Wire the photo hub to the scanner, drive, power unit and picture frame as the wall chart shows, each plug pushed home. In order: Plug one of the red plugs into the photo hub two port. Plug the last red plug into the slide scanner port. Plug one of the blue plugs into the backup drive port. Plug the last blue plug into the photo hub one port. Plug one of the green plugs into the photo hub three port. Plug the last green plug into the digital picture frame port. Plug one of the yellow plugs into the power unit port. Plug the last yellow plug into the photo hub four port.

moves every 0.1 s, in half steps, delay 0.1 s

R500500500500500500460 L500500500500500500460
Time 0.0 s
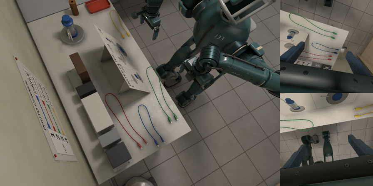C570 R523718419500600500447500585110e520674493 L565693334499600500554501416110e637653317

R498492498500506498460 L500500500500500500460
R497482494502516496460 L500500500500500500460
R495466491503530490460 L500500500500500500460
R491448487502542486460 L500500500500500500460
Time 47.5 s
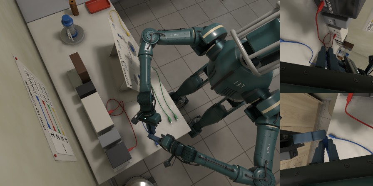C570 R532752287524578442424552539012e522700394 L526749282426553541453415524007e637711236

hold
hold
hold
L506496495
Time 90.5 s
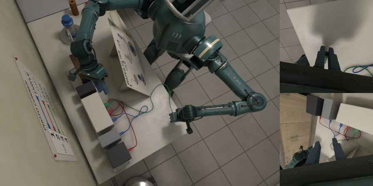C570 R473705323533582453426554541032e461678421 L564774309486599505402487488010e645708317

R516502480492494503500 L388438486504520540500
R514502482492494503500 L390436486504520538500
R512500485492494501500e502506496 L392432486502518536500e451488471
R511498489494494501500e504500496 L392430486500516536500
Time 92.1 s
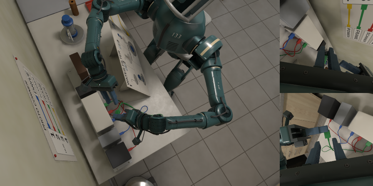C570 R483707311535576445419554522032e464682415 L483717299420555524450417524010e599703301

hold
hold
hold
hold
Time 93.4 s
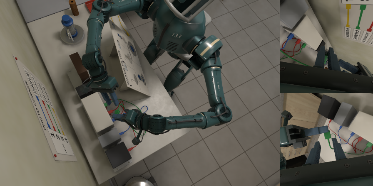C570 R483709310535576445419554522032e464682415 L483717299420555524450417524010e599703301

R517544474
R515538476
R512528483
R507516489
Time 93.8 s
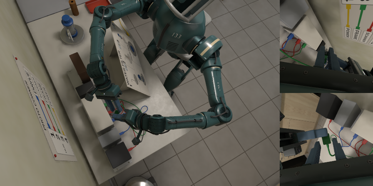C570 R487718305536575445419555522032e466687410 L483717299420555524450417524010e599703301

R503510494
hold
hold
R500500500500500500468
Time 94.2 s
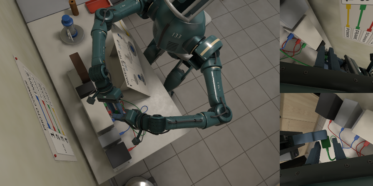C570 R488720304536575445419555522032e467688409 L483717299420555524450417524010e599703301

hold
hold
hold
hold
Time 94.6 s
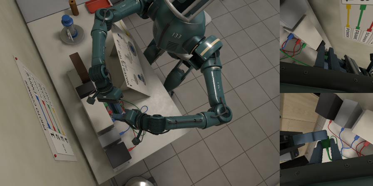C570 R488720304536575445419555522020e467688409 L483717299420555524450417524010e599703301

hold
L500500500500500500510
L500500500500500500509
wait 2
L508494497
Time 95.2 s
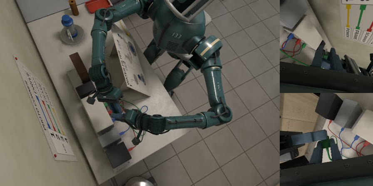C570 R488720304536575445419555522020e467688409 L483717299420555524450417524019e599703301

L519486494
R492502505502500498500 L537474488
R479506514506502497500 L556462482
R460518539514506496500 L557462484
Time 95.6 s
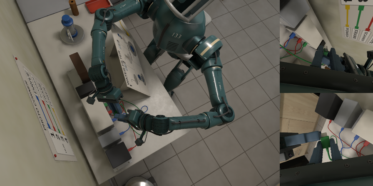C570 R488721304537575445420555522020e467689409 L488714298420555524450417524019e603703301

R441534569522510498500 L537474490
R430544590524514501500e451492564 L518486496e512490501
R431548600525514503500e452488572 L508494497
R441548603527516503500 L504496500
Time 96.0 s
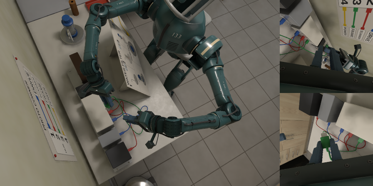C570 R476727317533582453422552536020e459688418 L496708295420555524450417524019e609701302

R447550606527518505500 L502498500
R454550610525518507500
R460550613523520510500 L500500500
R464550611523520511500e480484577 L498502500
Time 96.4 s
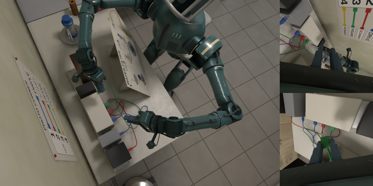C570 R464738341524591465426541554020e450687436 L497707295420555524450417524019e610701302

R470552610521520512500e486484574 L496502500
R475554605520522514500e490488570 L496504500
R479556599518522514500e495490561 L496504502
R478558589514520515500 L496502502
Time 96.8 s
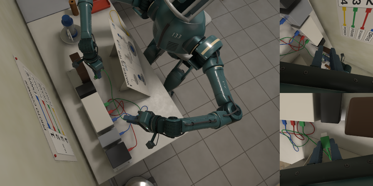C570 R457750365511597477434524571020e447684453 L496708295420555524450417524019e609701302

R477562581512520517500 L496502500
R473566563509522523500 L496502500
R466570542504522532500 L496504500
R466562522500518534500e493522493
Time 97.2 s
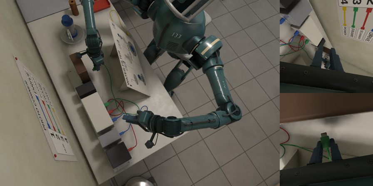C570 R451763383494599485444509582020e446684462 L496708295420555524450417524019e609701302

R472544503495512531500e491534489
R479528494492506523500e493532491
R487514493493502513500e494524503 L500500502
R494506497e496516504
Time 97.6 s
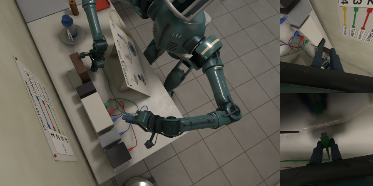C570 R445774385471594484451500587020e444690460 L495709295420555524450417524019e608701302

hold
hold
hold
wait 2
R496496498
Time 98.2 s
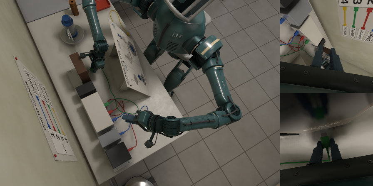C570 R445775385469594482451501587020e444692461 L495709296420555524450417524019e608701302

R492494499
R490496497500498502500
R492498497
R491498495
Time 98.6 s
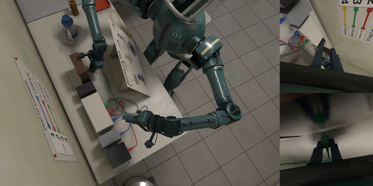C570 R443774384469593482451500587020e444692461 L495709296420555524450417524019e608701302

R489498495
R489500495
R489498493
R489498493
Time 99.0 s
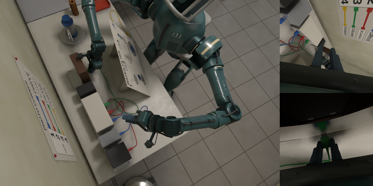C570 R441774383469594483450500587020e444692461 L495709296420555524450417524019e608701302

R485498492
R481498490
R481498490
R485498492
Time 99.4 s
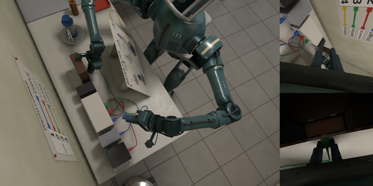C570 R440774383470594483450500587020e444692460 L496708296420555524450417524019e608701302

R496498496
R498498500
R502498502
hold
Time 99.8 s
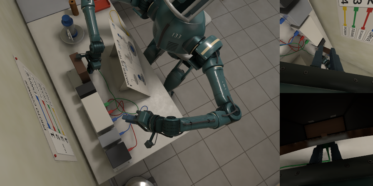C570 R440774383469594483451500587020e444692460 L495709296420555524450417524019e608701302

hold
R502498502500500500510
R502498502500500500509
hold
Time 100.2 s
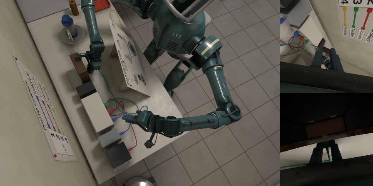C570 R440774383469593482451500587025e444692460 L495709296420555524450417524019e608701302

hold
R500500500
R500496500
R500488500
R500476500
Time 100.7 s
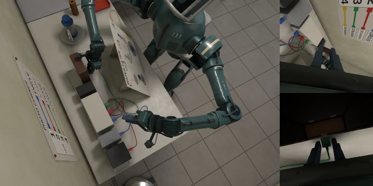C570 R440773383469593482451500587029e444692461 L495709296420555524450417524019e608701302

R498468502
R498462516500500496500
R496460533499502494491
R493460545499508492500
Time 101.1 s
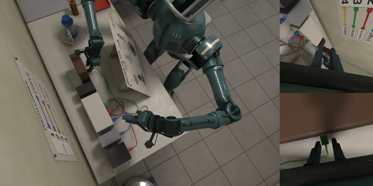C570 R440765385470594482451501587029e444689464 L495709296420555524450417524019e608701302

R492460555497516490500
R489456566491532489500e515494579
R488456572486548485500
R490464570484558484500
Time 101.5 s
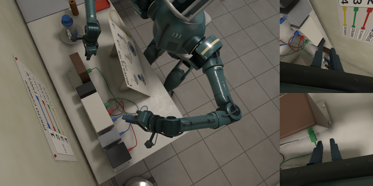C570 R437756398474595482468509594020e447688479 L495709296420555524450417524019e608701302

R491476565484562484500
R492484559484566482500
R492488557484566482500
R496492553486566481500
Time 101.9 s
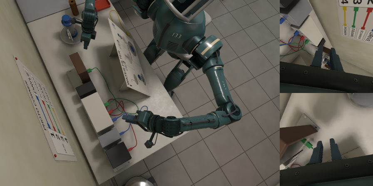C570 R435751412478596481518523596020e451692496 L495709296420555524450417524019e608701302

R496496551486566481500
R495498549488566481500
R497500547488566481500
R499502546488566481500
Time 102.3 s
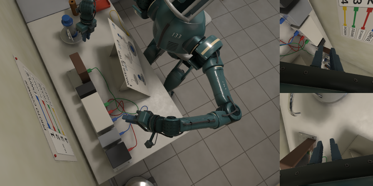C570 R434749424482597481565526572020e457699507 L495709296420555524450417524019e608701302

R499504546488566481500
R499504544490566479500
R499504542492566479500
R499506542492566479500
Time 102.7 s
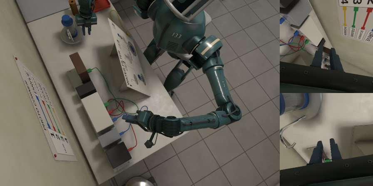C570 R434750434487597480594518528020e463705515 L495709296420555524450417524019e608701302

R501508542492566481500
R501506542494568481500e526530521
R501508542494568479500e526534519
R498508540494566479500
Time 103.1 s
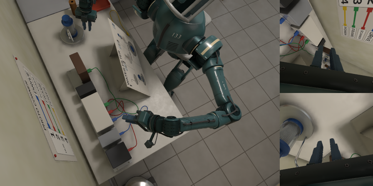C570 R434752443492598480597503476020e469711521 L495709296420555524450417524019e608701302

R500508540496566478500
R500510540498566478500
R500510538498566478500
R500512540500568478500e524524513
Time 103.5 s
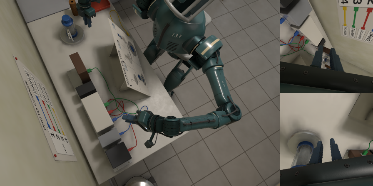C570 R434753452497598479572487432020e474716525 L495709296420555524450417524019e608701302

R500510538500566480500
R502510534500560480500
R501510530500552482500
R500508522501538488500
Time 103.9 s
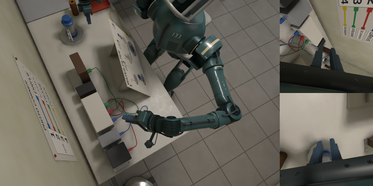C570 R434756460503598478530479407020e479720528 L495709296420555524450417524019e608701302

R501504512501522492500
R501502506502510496500
hold
hold
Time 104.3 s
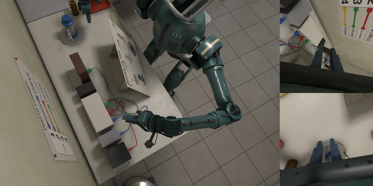C570 R435757463504598479514478403020e481721529 L495709296420555524450417524019e608701302

hold
B500502499
B501508496
B503515493
B504522489
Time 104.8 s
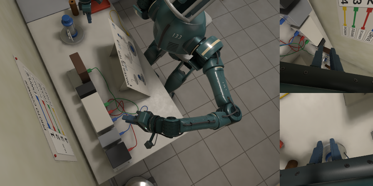C570 R436757462504598478513478403020e483721528 L495708295420555524450417524019e609701300

B504527487
B505531485
B505532484
B505532484
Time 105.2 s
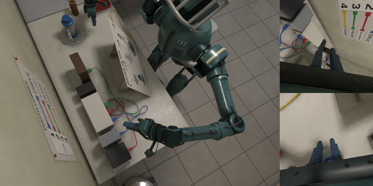C570 R444756457503598478509478403020e493721521 L497709287421555528451417526019e610701289

B505529486
B504525488
B503520490
B502513493
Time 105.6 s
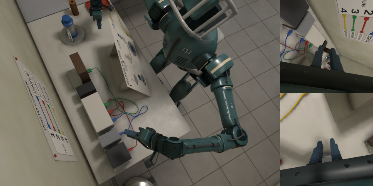C570 R452756451502598478505478403020e504721514 L498709279422555531452417528019e611701276

B501506497
hold
hold
hold
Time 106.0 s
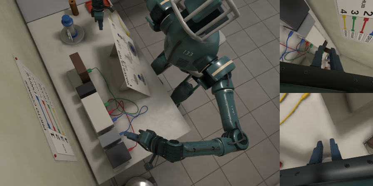C570 R454757450502598478505478402020e507721511 L498709278423555532453417529019e611701273

hold
hold
R500492500e500492500 L500492500e500492500
R500476500e500476500 L500476500e500476500
R500462500e500462500 L500460500e500462500
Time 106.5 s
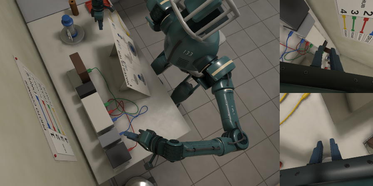C570 R454756450502598478505478402020e507720511 L498708278423555532453417528019e611700273

R500454500e500456500 L500454500e500456500
R500456500e500456500 L500458500e500456500
R500466500e500462500 L500468500e502462500
R500482500e500476500 L500482500
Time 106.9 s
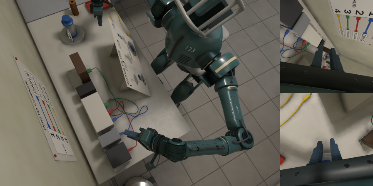C570 R454746450502598478505478403020e507711511 L498699278423555532453417529019e611691273

R500496500e500494500
hold
hold
hold
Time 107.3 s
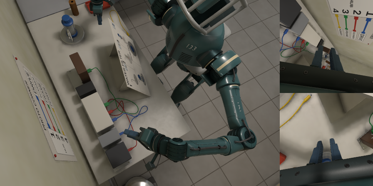C570 R454744450502598478505478402020e507709511 L498697278423555532453417528019e611688273

R507504505500508498500
R515512510499520494500
R532522517501534488500
R545532521502548484500
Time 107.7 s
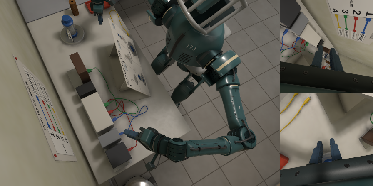C570 R455745451503598478497478402020e509710512 L498696278423555532453417528019e611688273

R557540522502558480500e558530512
R566544519502564478500e568534511
R572546512504566477500e569528508
R573546508505566475500e569520508
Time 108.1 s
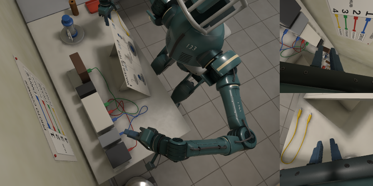C570 R467754456507597477454483413020e521716515 L498696278423555532453417529019e611688273

R571542502506562477500e563516503
R566538497504554479500e557498506
R550528494502538486500e539480508
R532518496503524492500e523482506
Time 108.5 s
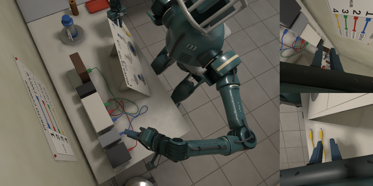C570 R483763456512596476418496443020e536718516 L498696278423555532453417529019e611688273

R514508498502512496500
R504502500
hold
hold
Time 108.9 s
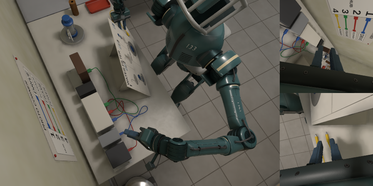C570 R487766456513596476412500453020e539716517 L498696278423555532453417528019e611688273

R500514498
R502530498502500500500
R502544496504500502500
R500552496
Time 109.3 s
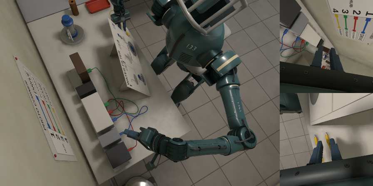C570 R488770456513596477412500453020e538716517 L498696278423555532453417529019e611688273

R500548498502500502500e484482504
R500538500
R502522500
R500510500
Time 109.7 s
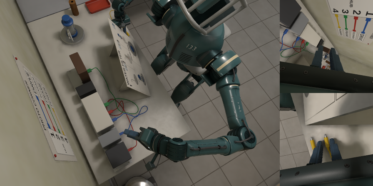C570 R488780455512597478412500453020e536713517 L498696278423555532453417528019e611688273

R500504500
hold
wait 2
R500504500
R500506500
